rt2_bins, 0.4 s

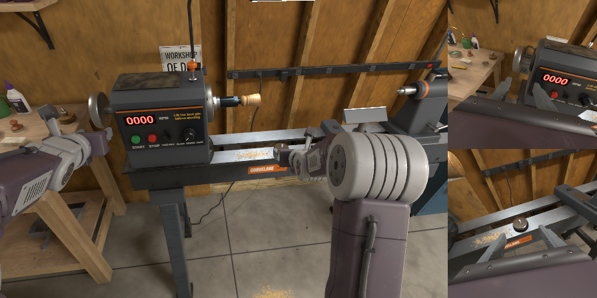R 609 -310 74, 82 -16 -55, -17 -98 4, 82. L 567 259 238, 91 9 -41, 8 -100 -5, 56. Camera 26 -11 612, 76 -10 -65, -13 -99 0

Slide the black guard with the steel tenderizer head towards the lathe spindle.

0 147 129 116 132 109 127 65 155 156 121 124 88 116 126
